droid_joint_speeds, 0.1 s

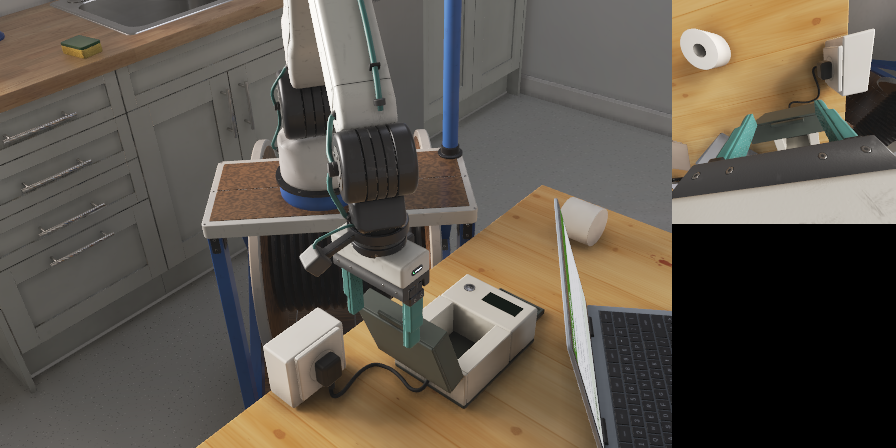R joints -10 19 105 0 55 55, 785 66 197, 0 0 -100, -71 -71 0, 82. Camera 1441 55 801, -82 -5 -57, 0 100 -7

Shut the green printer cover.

[-0.05, 0.06, 0.14, 0.00, -0.20, 0.05, 0.26]
